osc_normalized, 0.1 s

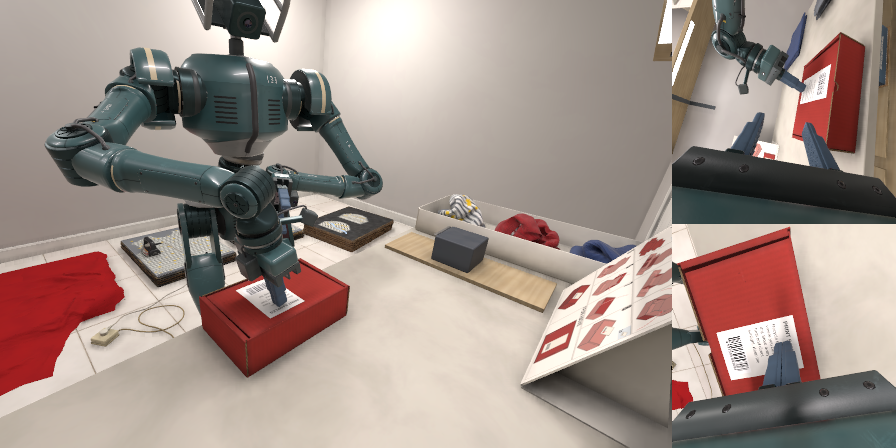R 542 -105 891, -6 25 -97, 98 20 -1, 0. L 370 -16 968, 93 -31 -19, -21 -4 -98, 54. Base. Camera 977 -301 1223, -76 54 -37, 55 83 7

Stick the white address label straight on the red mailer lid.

[-0.101, -0.024, 0.001, 0.000, 0.000, 0.000, 0.53, -0.023, 0.050, 0.056, 0.002, 0.008, -0.003, -0.27, 0.000, 0.000, 0.000]
